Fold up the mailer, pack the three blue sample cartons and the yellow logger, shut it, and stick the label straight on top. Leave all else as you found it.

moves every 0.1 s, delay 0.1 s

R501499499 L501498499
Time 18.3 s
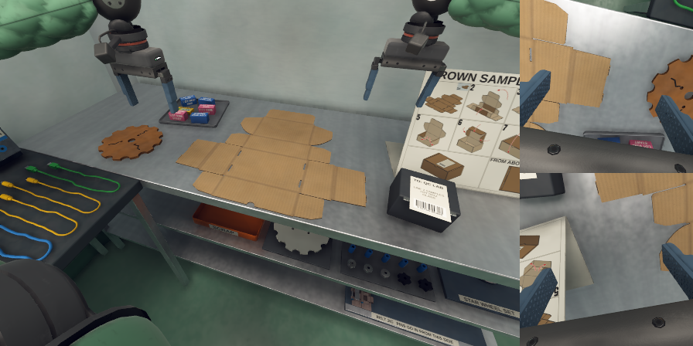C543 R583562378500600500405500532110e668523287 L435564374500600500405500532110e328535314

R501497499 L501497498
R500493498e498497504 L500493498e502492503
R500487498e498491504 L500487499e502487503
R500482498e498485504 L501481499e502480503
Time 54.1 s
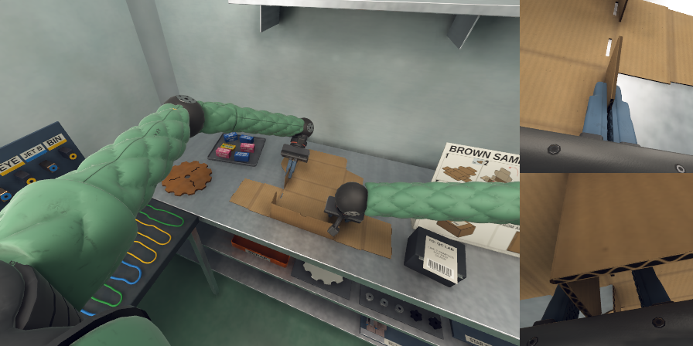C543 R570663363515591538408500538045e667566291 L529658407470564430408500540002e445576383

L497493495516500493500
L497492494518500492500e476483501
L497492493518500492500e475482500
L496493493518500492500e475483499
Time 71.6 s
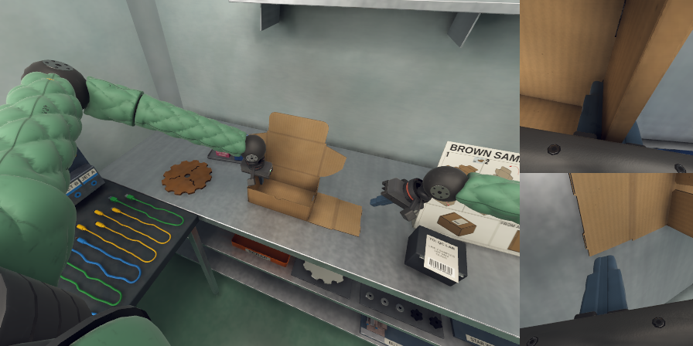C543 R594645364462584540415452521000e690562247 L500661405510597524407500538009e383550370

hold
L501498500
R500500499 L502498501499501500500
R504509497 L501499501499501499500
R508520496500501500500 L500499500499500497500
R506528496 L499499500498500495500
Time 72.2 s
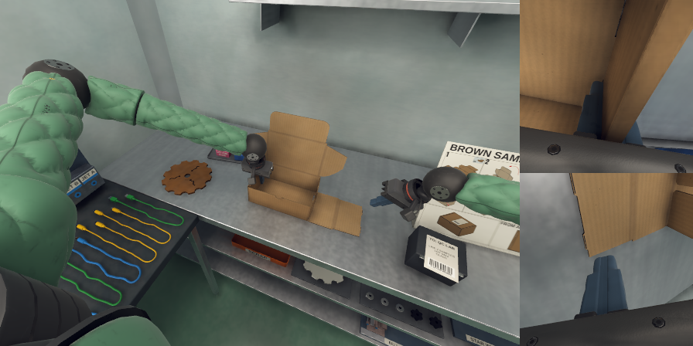C543 R595646364462584540415452521000e690563247 L500661405510597523408500539009e384550371

R502528498 L499498500498500493500
R497521500 L498498500498500494500
R494513501e496506513 L498498499498500495500
R486504504501500501500e495503517
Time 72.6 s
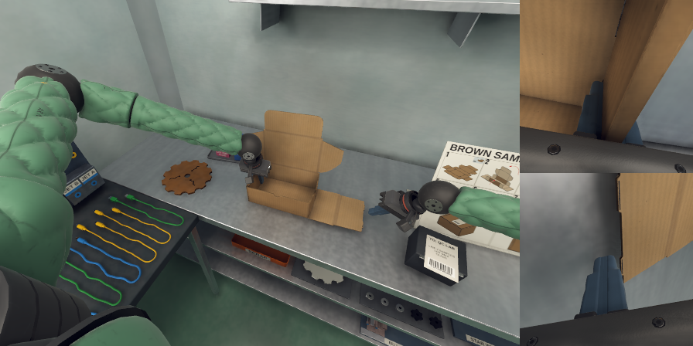C543 R596657364463584540415452522000e689568247 L500661406517596521408508538009e379552368

R481498507501500502500
R481493507502499504500 L500499499501500501500
R484488506503498505500 L500498499502500504500
R482478506502498505500 L504497497502500505500
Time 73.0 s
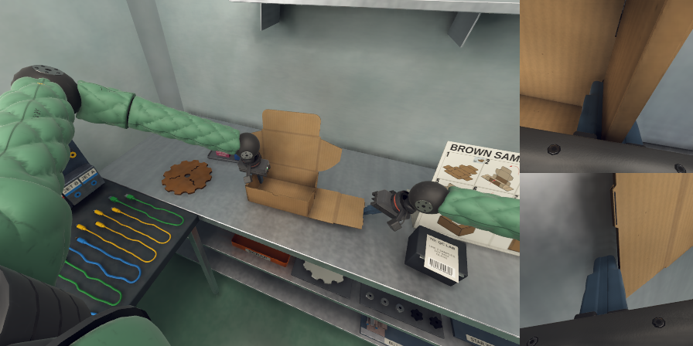C543 R591658366460582541416449521000e688569251 L499661406518596521408509538009e379552368

R479468508501499504513 L505498497502500504500
R477465510501499503500e495491518 L502499498501501503500
R475469510501499502524e493491522 L499499498501501502500
R472475511501500500500e490493528
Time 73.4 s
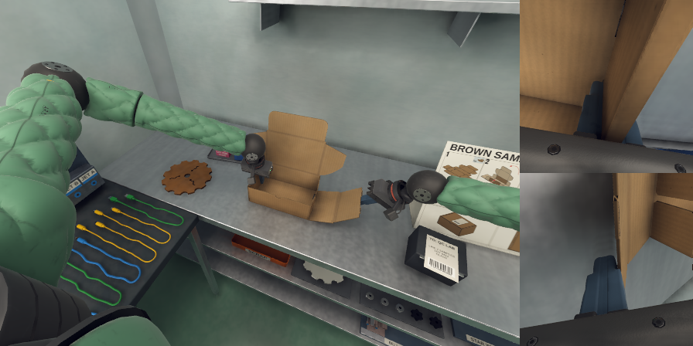C543 R583647369455579542419444518006e687567254 L500661406511597523408501538009e383551370

R469480512500500498514
R469486513499501496500
R470488514498502495514 L501498499500500500500
R472493512497502493500
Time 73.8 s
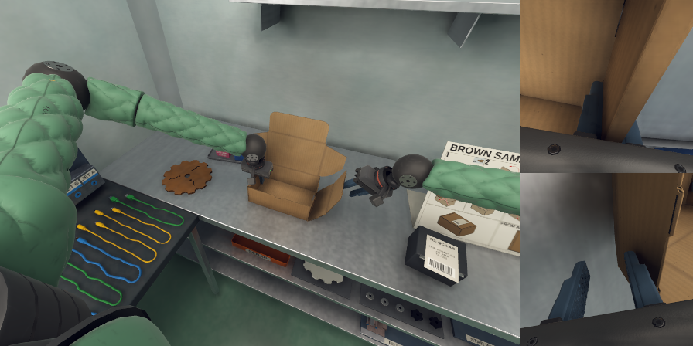C543 R572639374457580542418446519037e683564265 L500661405510597524408500539009e384551370

R474496510496502492515e478491543
R477499509496503490500 Le506500503
R479499508496503489511
R481500507496503489500 L500498499
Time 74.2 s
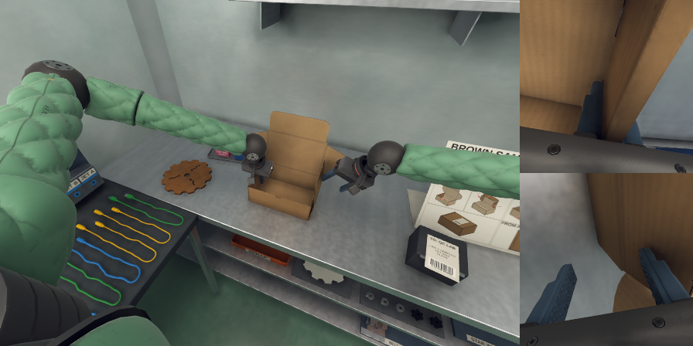C543 R561637379467586539413456524066e675559281 L501661405510597524408500539009e384550370

R483502505495503489510
R485502504495503490500
R487503503496503491500
R489508501496503490500
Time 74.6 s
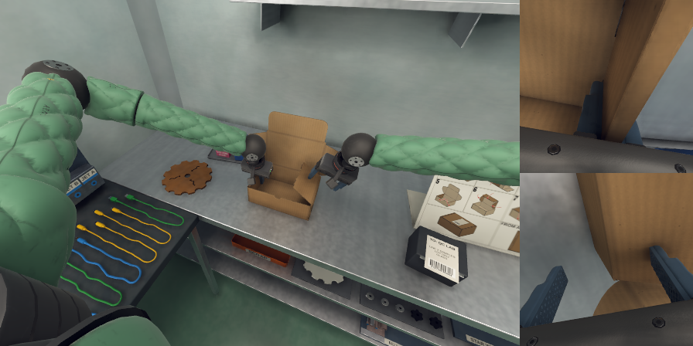C543 R554638382483592534409472530086e666556295 L500661405510597524408500539009e384551370

R490513499495503488493
R492519499495503489500
R494522500496503490477
R496521501497502492500e477506522
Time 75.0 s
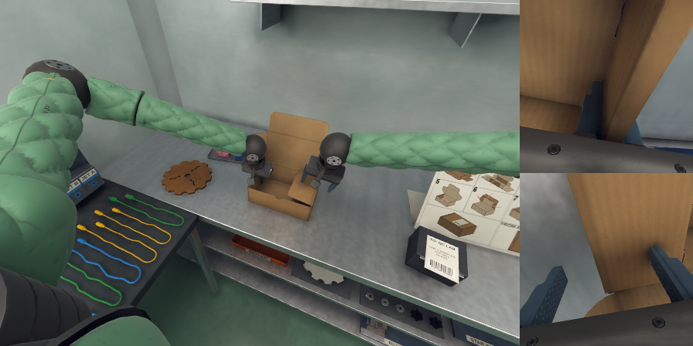C543 R550644382499596529407488536081e656554306 L501661405510597524408500539009e384550370

R497518501497502493480
R500517500497502495500
R503517498498501497495
R504517498
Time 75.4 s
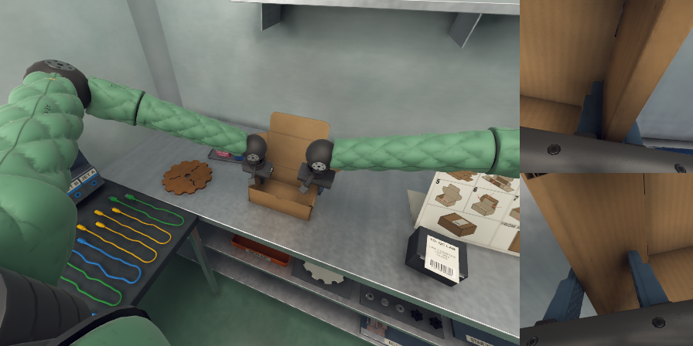C543 R549651383509597524408499539044e649556313 L501661405510597524408500539009e385550370

R502517498500500499490
R502516497500500500492
R502514498500500500489e496510503
R506510500e499505501 L500498498
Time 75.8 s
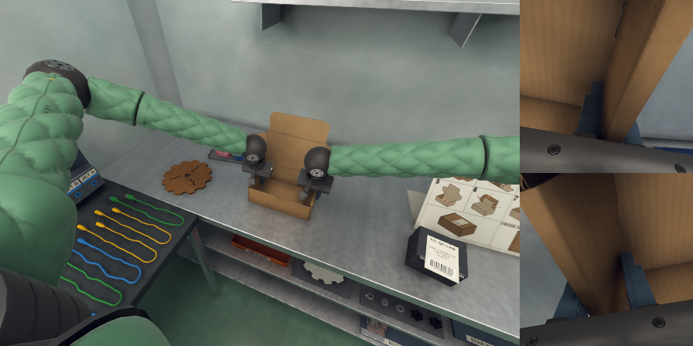C543 R550658383510597524408500539030e648560313 L501661405510596524408500539009e385550370

R509504502500500500482 L499498499
R510502501
R509503499500500498490
R506503499500500498491
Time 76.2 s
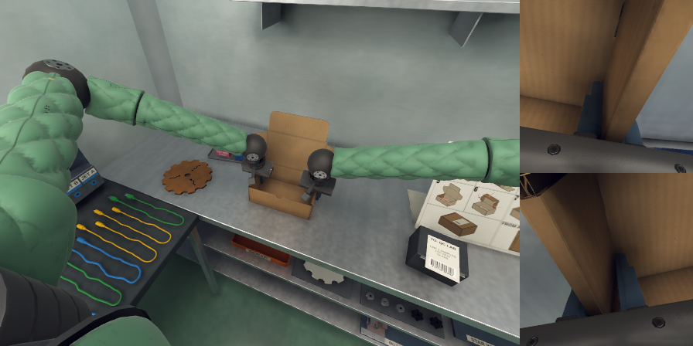C543 R552659383508597524408498539017e650560312 L501661405510597524407500538009e385550370

R504503499500501498492
R504503499499501498492
R502503499499501499495
R502503499500501500495
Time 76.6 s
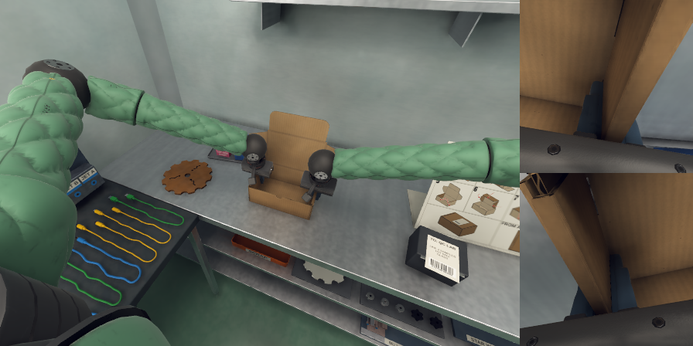C543 R552660383510597524408500538009e649559312 L501661405510596524407500538009e385550370

R502503499500501500497 L500498498499501500506
R502504499 L500500498
R502507499 L500502498
R502510499 L500505498
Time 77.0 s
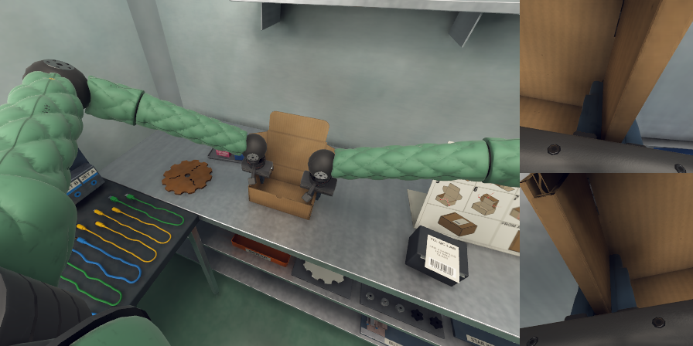C543 R552660383509597524408500538009e649559312 L501661405510597524408500538009e385550370

R502514499 L500509498
R502518499500501500505 L500513498
R502521499 L500517498
R502519500 L500516499
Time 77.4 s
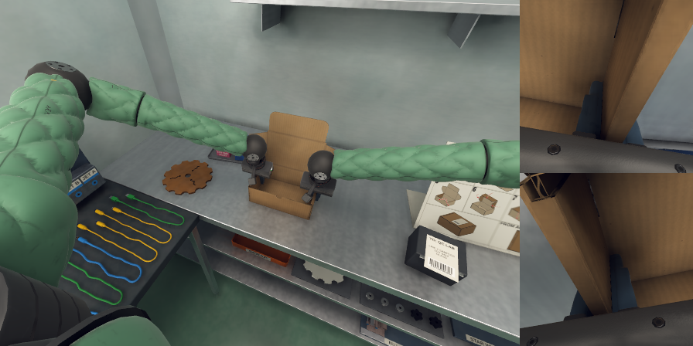C543 R553661384509597524407500538010e649561314 L501662406510597524408500538010e385552372

R502517500500502500510 L500516499501501500510
R502517500501502500504 L500516499501501500504
hold
L500515500
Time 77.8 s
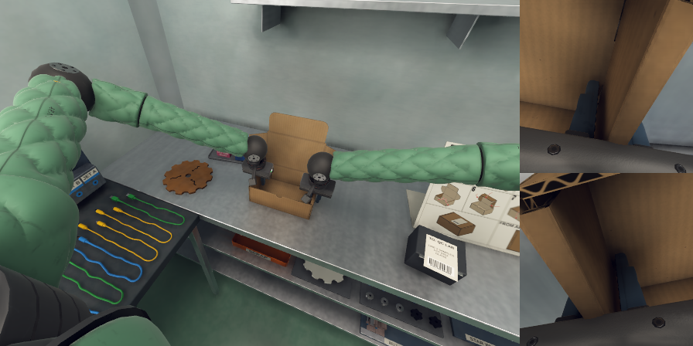C543 R552663385509597522408499538020e649563315 L501663407509597522408500538020e386552373

hold
hold
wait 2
R503513501 L500513501e503504502
R503507501 L500507501
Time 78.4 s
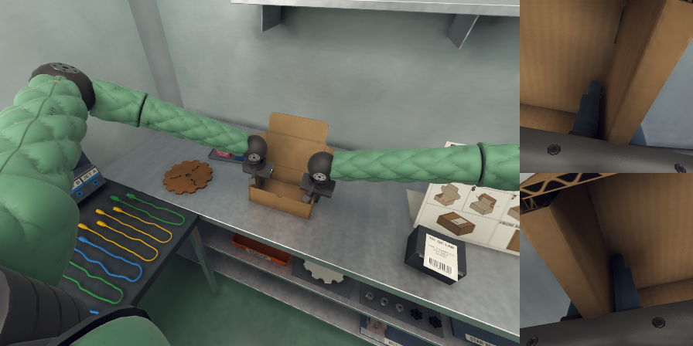C543 R552663385508597522408499539013e649563315 L501663407509597521408500539014e386552373

R503500501503501498508 L501500501503500499508
R503495501e498495502 L501495501
R502492501 L501492500
R501493499 L500493499
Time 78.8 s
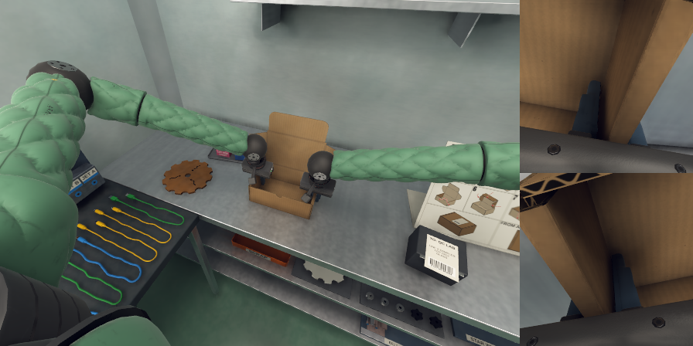C543 R553662384509597522408500539017e649561313 L501662406510597521408501539022e385551371

L500494497502500500500
hold
hold
hold
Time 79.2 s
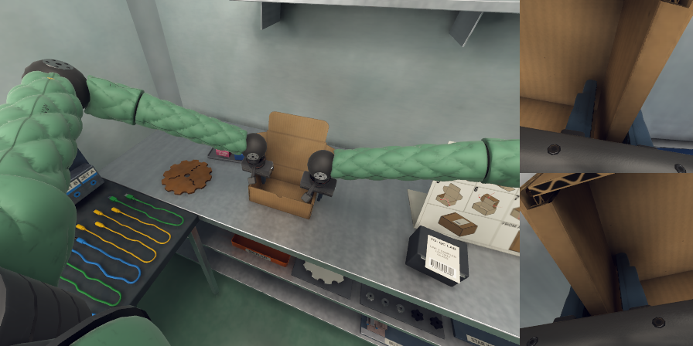C543 R552660383510597524408500539021e649560312 L501660405510597524408500539022e384550370

hold
hold
hold
hold
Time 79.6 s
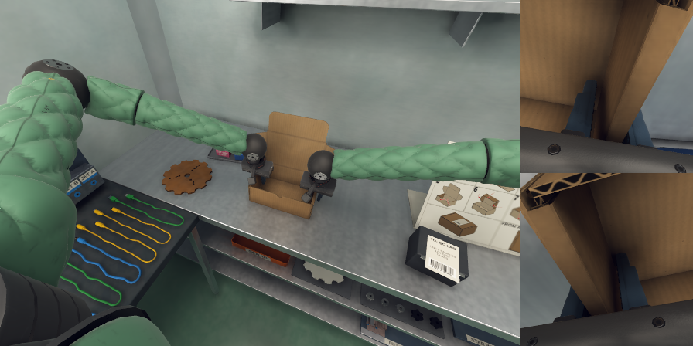C543 R553661383510597524408500539021e649560312 L501661405510597524408500539022e384550370

hold
hold
R502499499
L501500499
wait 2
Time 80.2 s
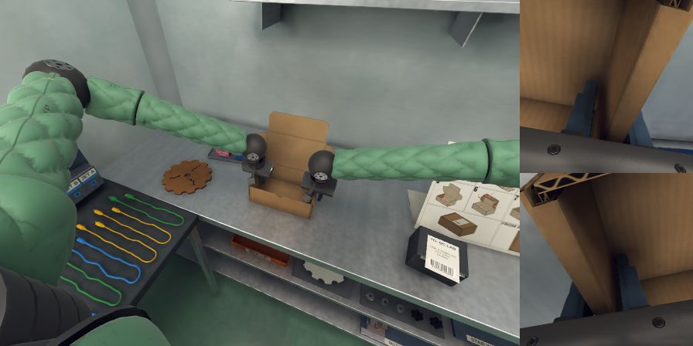C543 R553661383510597524408500539021e649560312 L501661405510597524408500539022e384550370

hold
R500492497e498495502 L500490497499500501500e505494503
R499482495 L499479495497500501500e505487502
R498466492 L498462492495499502500
R497459489 L496454489493500503500
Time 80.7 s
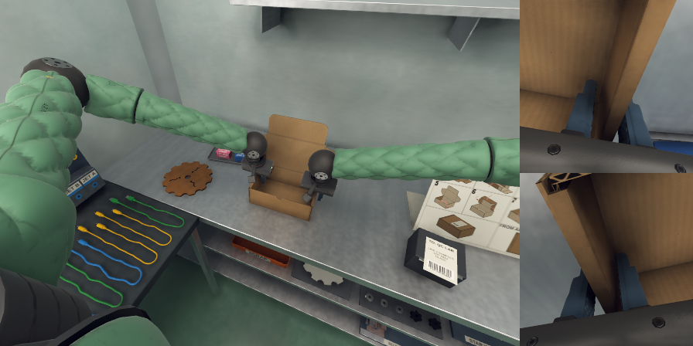C543 R553659382510596524408500539021e649559311 L501658404509597521408500539022e384550370

R498450489499499500500 L494448490492501504500
R500450488499498500500e506475494 L488453491492503504500e494481494
R508458487497495501500e511477488 L477470494495509503500e486489490
R518464486495492501508 L467484497497515502500e476496485
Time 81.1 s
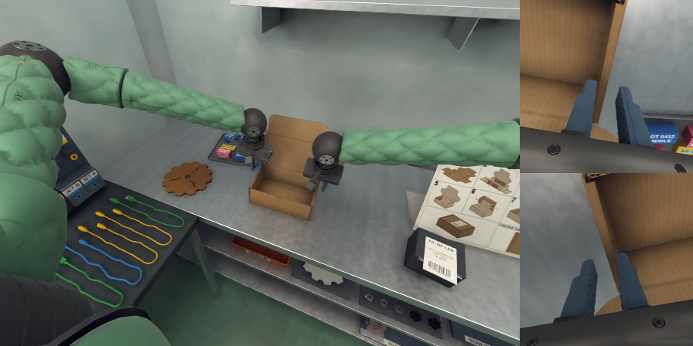C543 R552639378510597524407500537021e653549309 L497639400505599511409500541022e380541367

R528471485493488501500 L459495499498518502500e470503482
R534476484491485501513 L457497500499519502500e471504481
R537480484491484502500 L460499501499519502500
R537480484491485502505 L463500504499519502505
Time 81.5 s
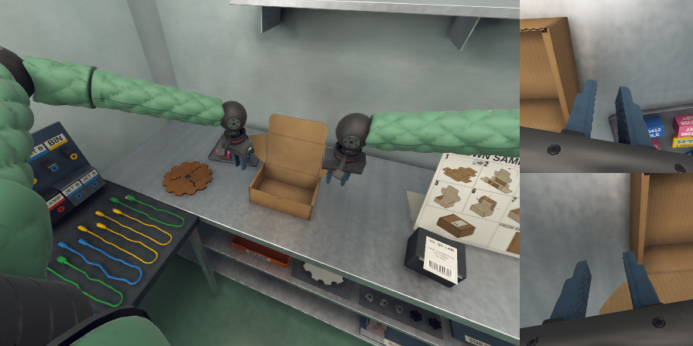C543 R564628372505599514402502520034e662541298 L480637400505600507422499563022e367539358

R538479484491485502500 L469500509499519502500
R535480484491485501500e515493477 L477500513500519502500
R527484488493489501500e510495484 L487501519500519502500
R518488492495493500500 L494501525499520502504
